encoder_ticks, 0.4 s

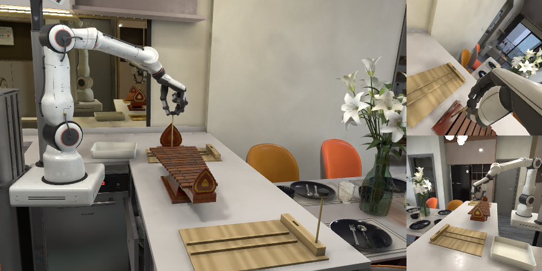R joints -40 -7 111 -29 46 15, 492 339 298, 3 1 -100, 92 39 3, 24, tips 21 43 177, 33 88 178, 9 88 178, -14 58 85, -31 57 77. Torso joints 585. Base. Camera 444 -1320 589, 12 96 -24, 99 -11 5
1590,1972,3308,1722,2570,2215,24,21,43,177,33,88,178,9,88,178,-14,58,85,-31,57,77,585,0,0,2048

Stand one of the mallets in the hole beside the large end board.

1590,1975,3325,1721,2544,2232,9,21,47,176,33,85,177,9,86,177,-15,58,85,-30,57,77,585,0,0,2048
